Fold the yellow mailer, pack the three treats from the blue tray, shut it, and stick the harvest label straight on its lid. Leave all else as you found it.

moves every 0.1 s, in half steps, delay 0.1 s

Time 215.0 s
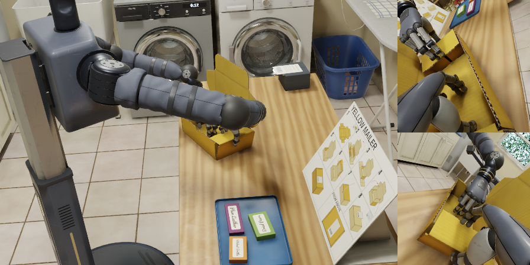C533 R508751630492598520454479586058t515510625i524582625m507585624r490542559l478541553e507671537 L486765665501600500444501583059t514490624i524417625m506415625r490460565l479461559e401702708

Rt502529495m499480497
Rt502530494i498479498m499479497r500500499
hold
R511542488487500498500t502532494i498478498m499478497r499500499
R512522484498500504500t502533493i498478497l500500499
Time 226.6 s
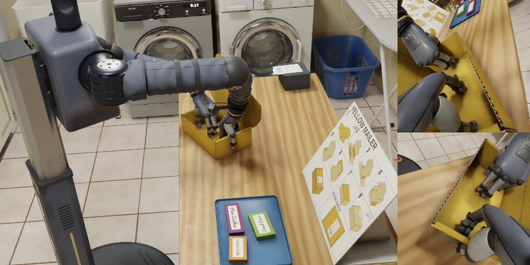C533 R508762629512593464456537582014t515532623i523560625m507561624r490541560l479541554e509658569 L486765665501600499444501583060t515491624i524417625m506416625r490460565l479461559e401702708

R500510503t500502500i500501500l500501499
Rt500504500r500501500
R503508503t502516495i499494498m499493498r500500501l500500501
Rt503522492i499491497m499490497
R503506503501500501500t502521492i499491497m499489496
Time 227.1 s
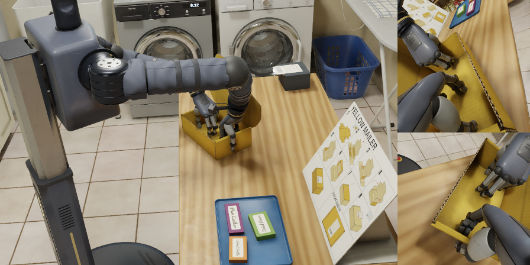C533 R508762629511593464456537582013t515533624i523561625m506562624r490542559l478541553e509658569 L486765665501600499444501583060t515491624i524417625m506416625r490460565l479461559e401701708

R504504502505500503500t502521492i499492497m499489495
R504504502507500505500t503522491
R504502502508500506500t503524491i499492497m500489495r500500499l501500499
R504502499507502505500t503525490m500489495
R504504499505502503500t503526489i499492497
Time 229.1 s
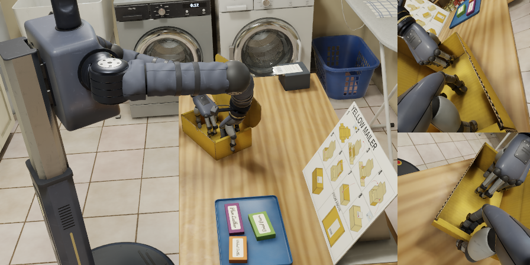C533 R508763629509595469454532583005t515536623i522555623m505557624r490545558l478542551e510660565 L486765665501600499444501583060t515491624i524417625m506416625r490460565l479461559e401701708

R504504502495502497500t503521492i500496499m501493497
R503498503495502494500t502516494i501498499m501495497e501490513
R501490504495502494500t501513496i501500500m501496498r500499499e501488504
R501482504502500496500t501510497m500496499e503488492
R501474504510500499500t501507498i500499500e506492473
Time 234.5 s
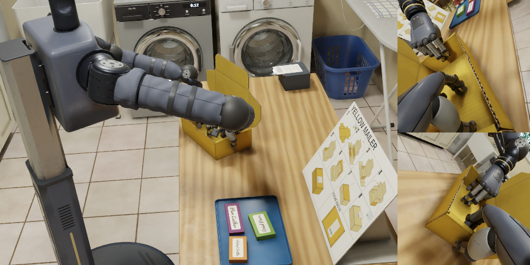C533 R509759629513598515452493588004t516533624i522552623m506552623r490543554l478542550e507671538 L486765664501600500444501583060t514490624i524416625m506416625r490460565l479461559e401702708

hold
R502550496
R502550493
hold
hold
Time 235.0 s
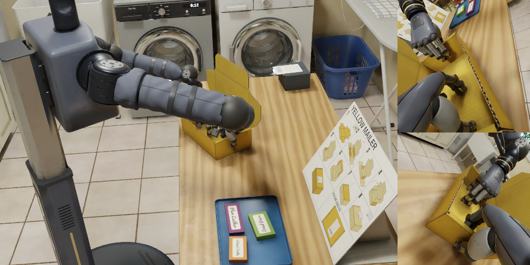C533 R509759629513598515452493588004t516533624i523552623m506552623r490543555l478542550e507671538 L486765664501600500444501583060t514490624i524416625m506416625r490460565l479461559e401702708

R502538496t501513496i500498499m500497499r500500501
R502526496t500501500i500499500m500499500
R500516497494500511500t500498500i500501500m500501500
R501504499494500511500t500497500i500503500m500503500
R501496499492500509500t501497500i500504500m500504500
R504488502492502509500t500494500i500510501m500510501r500498502l500499501
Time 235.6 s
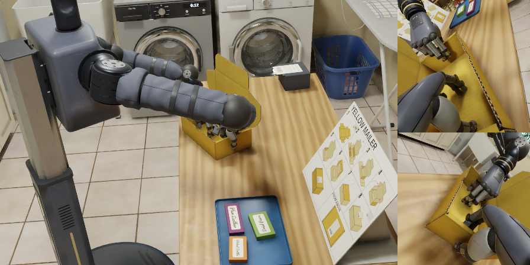C533 R508759629509599512452494588009t515530624i523554623m506555623r490544555l478542550e508671538 L486765665501600499444501583060t515491624i524416625m507417625r490460565l479461559e401702708

R502476506492500512500t500487500i500521502m500521501r500499504l501497503
R502464506492498512500t499480500i501525502m500525501r500497505l501497504
R502454509492500509500t500479500i501525501m500524501r500498506l501499506
R502450506491500508500t500485500m500515501r500500504l501500505
R510462491m500508500r500500504
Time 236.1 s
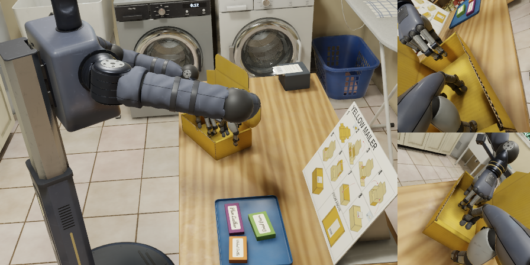C533 R508750629501600506453495588057t515510625i524582626m506583625r490540561l478539555e509665539 L486765665501600499444501583060t515491624i524416625m507417625r490460565l479461559e401702708

R521478473500500503500i500503500l500500502
R531484457r500500502
R541482447503500503500r500500502l500500501
R561480446507502505500
R578484450508502506500
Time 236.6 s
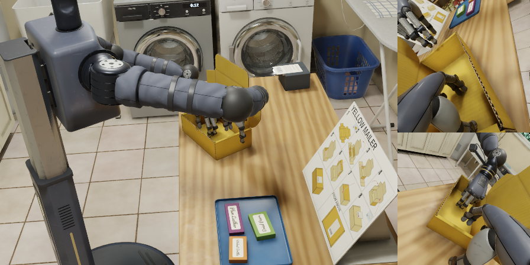C533 R514742620498600505453495588073t515503625i524591626m506591625r490541565l478539559e508661531 L486765664501600499444501583060t515491624i524416625m507417625r490460565l479461559e401702708

R592492462511502506500
R601500475512502508500
R605506482512504508500
R601504491512504508500
R590496506515504508500
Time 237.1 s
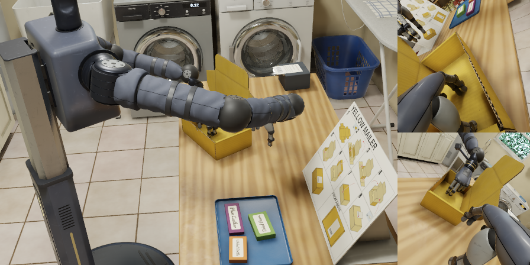C533 R537739610492598516456482588073t515503625i524591626m506591625r490540566l478539559e507667530 L486765664501600499444501583060t515491624i524416625m507417625r490460565l479461559e401702708

R572488527514504507500
R530484546510502505500
R494482556
R480484550501502501500
R483488539
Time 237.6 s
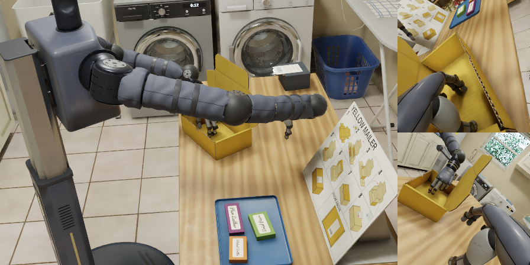C533 R549735618487595527459470586073t515503625i524591626m506591625r490540566l478539559e508671545 L486765665501600499444501583060t515491624i524416625m507417625r490460565l479461559e401702708

R493496522
hold
R504504502500500500500
hold
R501502501
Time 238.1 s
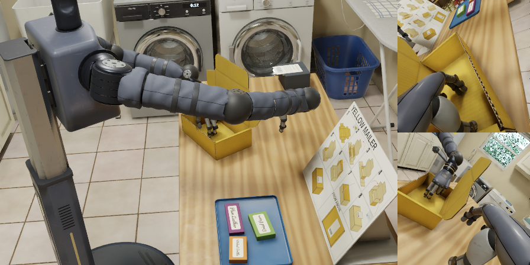C533 R546733623487595528460469586073t515503625i524591626m506591625r490540566l478539559e508671544 L486765665501600499444501583060t515491624i524416625m507417625r490460565l479461559e401702708

R488502495
R474502486500502500500
R460502476500506500500
R450502477500512500500
R443504484500520500500
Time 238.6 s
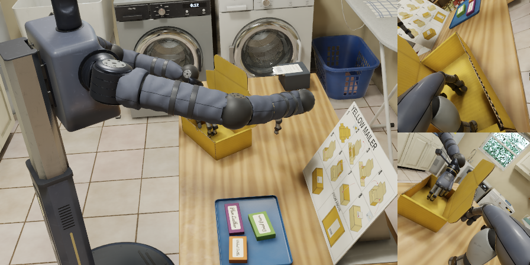C533 R541732620488595528461470587073t515503625i524591626m506591625r490540566l478539559e507669534 L486765665501600499444501583060t515491624i524416625m507417625r490460565l479461559e401702708

R439504495501526501500e479480428
R437504505503530503500
R438504515503534503500i501502499
R440502526504534502500i501504499
R444500533506534500500i502505499
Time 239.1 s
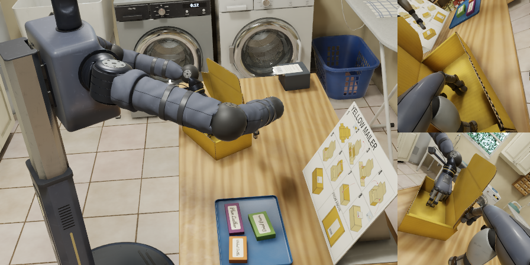C533 R525733618495595531485468594071t515503625i523587626m506591625r490540566l478539559e502664516 L486765664501600499444501583060t515491624i524416625m507417625r490460565l479461559e401701708

R458500534506530500500i502506499
R473500532504524502500
R480500531503522500500
R482500532501522499500i502504500
R489498542501526499500e525448577
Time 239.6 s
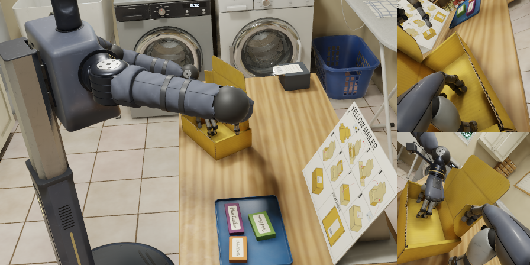C533 R514732624503593536509464593073t515503625i524591625m506590625r490540566l478539559e505652520 L486765664501600499444501583060t515491624i524417625m507417625r490460565l479461559e401701708

R494498556501530499500i501502501e522474579
R496500562503534497500i500500501e518502572
R499502562504534496500i499497501m501503501e515522562
R506506558506534495500m501503500e512538556
R515508553506532495500m501503500e507546547
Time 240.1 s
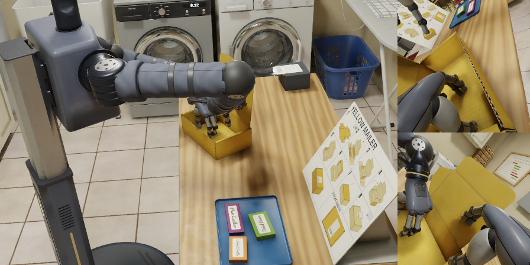C533 R511731637516592537537460584074t515503625i525593626m506589625r490540566l478539559e510647538 L486765665501600499444501583060t515491624i524416625m507417625r490460565l479461559e401701708

R518510538507522496500m501503500e501548528
R516508524507512496500e498540510
R509506510504506496500m500503500e499524501
R504504502501500499500
R488502484497490503500e495506467
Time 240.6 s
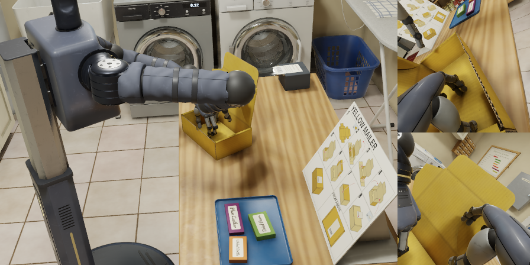C533 R514732645526588539550453573073t515503625i524591626m507590625r490540566l478539559e511657544 L486765665501600499444501583060t515491624i524416625m507417625r490460565l479461559e401701708

R477500462493480504500e491498441
R484502442491474505500m499502500
R500504436491470505500m499501500
R518506439493468504500m499500500e473494412
R530506444494466502500e471498419
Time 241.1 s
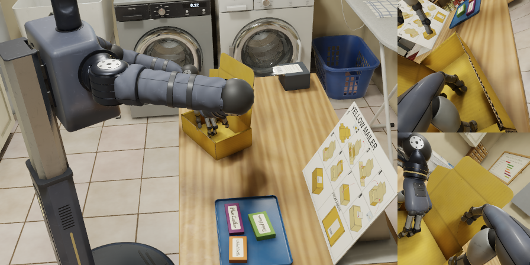C533 R510732634517591538536458583075t515503625i524591626m506593625r490540566l478539559e508655529 L486765665501600499444501583060t515491624i524416625m507417625r490460565l479461559e401702708

R539508444494466502500m500499500
R543506449494468502500m500498500
R547504453494470502500
R548502460494472502500
R534502478
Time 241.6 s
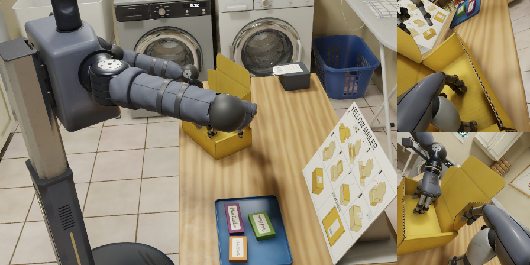C533 R519732618505593537510463592074t515503625i524591626m506591625r490540566l478539559e501656512 L486765665501600499444501583060t515491624i524416625m507417625r490460565l479461559e401702708

R514504495499494501500
hold
hold
R503502503
hold
L493530504e500496503
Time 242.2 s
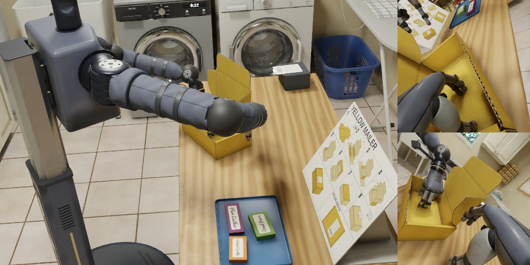C533 R522732615501593536503464593074t515503625i524591626m506591625r490540566l478539559e500658511 L486765665501600499444501583060t515491624i524416625m507417625r490460565l479461559e401702708

Re496508496 Le509474516
Le516462521
Le520460520
Le523460517
Le522462513
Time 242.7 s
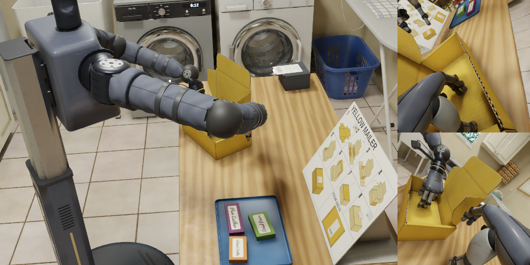C533 R522732615502593536503464593074t515503625i524591626m506591625r490540566l478539559e500659511 L486765664501600499444501583060t515492624i524417625m506418625r490460565l479461559e405692713

Le524464509
Le525466504
Le523468501
Le524472497
Le524476494
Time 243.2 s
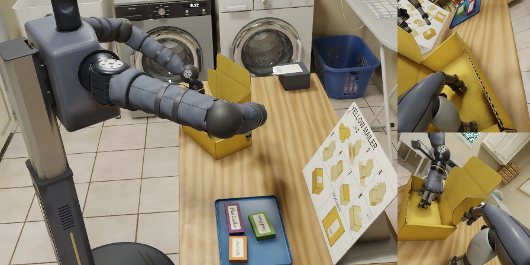C533 R522732615502593536503464593074t515503625i524591626m506591625r490540566l478539559e500659511 L486765665501600499444501583060t515491624i524416625m506417625r490460565l479461559e413678716

Le520484493
Le519486491
Le522488489
Le519492488
Le515500490
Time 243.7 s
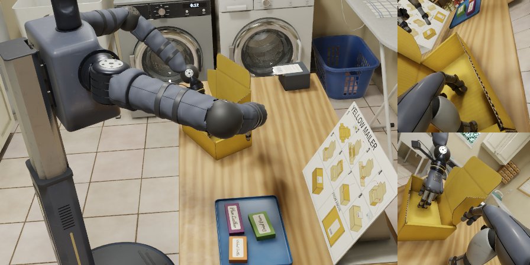C533 R522732615502593536503464593074t515503625i524591626m506591625r490540566l478539559e500659511 L486765665500600499444501583060t515491624i524416625m507417625r490460565l479461559e422666715

hold
hold
hold
R489490499499496499500 L497502497t500499501m500499501
R472478495495490497500 L501474492t500501501i500498501m500497501
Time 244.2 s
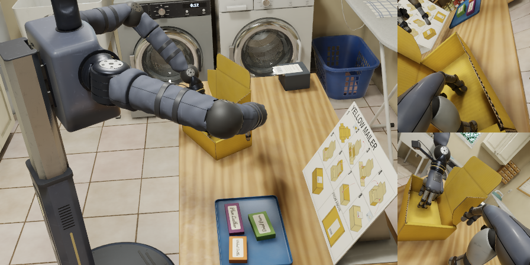C533 R522732615502593536503464593074t515503625i524591626m506591625r490540566l478539559e500659511 L486765665500600499444501583060t515491624i524416625m507417625r490460565l479461559e424663713

R458476510492482494500 L503454492t500505500i500495500m500494500r500500501
R446480526491478492500 L500444497t500506500i500494500m500494500l500500501
R436488549488472489500 L496436501t500505500
R435496565485470489500 L496428511m500498500
R435502571484468488500 L488430535497500500500
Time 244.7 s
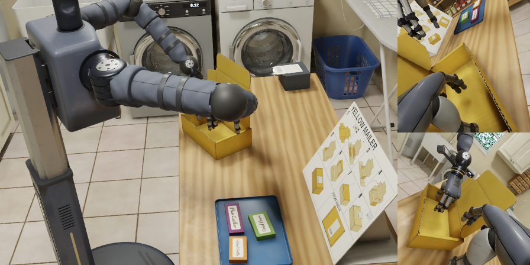C533 R510727620502596529484472595074t515503625i524591626m506591625r490540566l478539559e503648517 L486753663500600499444501583071t515496624i524410625m506410626r490460566l479461560e424652715

R435504571484468488500 L477436558493500498500
R439518570485468489500 L465456579492500497500
R448538565488470489500 L459478592493502495500
R472570544491480492500 L457490597493502495500
R500594524496488496500 L460490597492500497500
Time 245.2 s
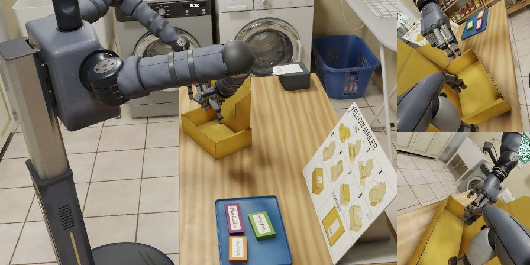C533 R494732638506599516455488588074t515503625i524591626m506591625r490540566l478539559e510637549 L479739680503600494445507583073t515497624i524410625m506409625r490460566l479461560e407646725

R513604512497492497500 L464492596492500497500
R515600505 L473490596493500495500
R512586505500498497500 L500492596492500494500
R508570506500498497500 L531494593489500494500
R507550505500498500500 L559494582490500495500
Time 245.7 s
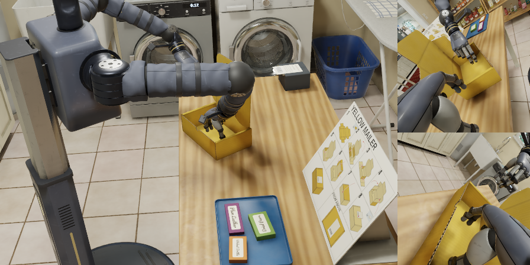C533 R496755642507599513449492585074t515503625i524591626m506591625r490540566l478539559e511659558 L471736704508599487445515582073t515497624i524410625m506409625r490460566l479461560e390653731

R504536499 L572496567490498495500
R503524497 L571494536489496494500
R500526494 L563494505491496492500
R500530497 L546496483492496494500
R502534496t500501500 L531500472493496495500
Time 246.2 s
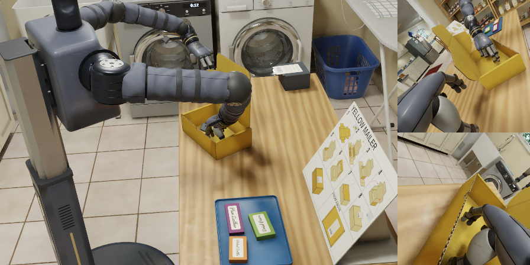C533 R496764643508599513448494585074t515502624i524591626m506591625r490540566l478539559e510665560 L487734720514596477445527579073t515497624i524410625m506409625r490460566l479461560e407663724

L518502481
Rt500503501 L510504494
L508504501500500500500
L507504502
L507504502
